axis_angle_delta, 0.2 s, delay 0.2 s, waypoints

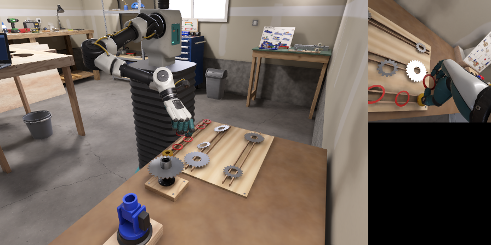R 408 -491 891, -2 -7 -100, 95 -32 0, 24, tips 16 20 106, 17 73 107, 6 44 66, -10 41 59, -21 40 53. Base. Camera 786 -1106 1300, -46 77 -44, 86 51 0

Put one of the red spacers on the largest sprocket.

position: 3.6 -13.8 1.2; rotation: -0.97 0.26 0.00 2.1; gripper: 0.9; thumb: 0.0 0.3 -0.1; index: 0.1 -0.5 -0.1; middle: 0.0 0.0 0.0; ring: 0.1 0.0 0.1; little: 0.0 0.0 0.0
base: 0.0 0.0 0.0
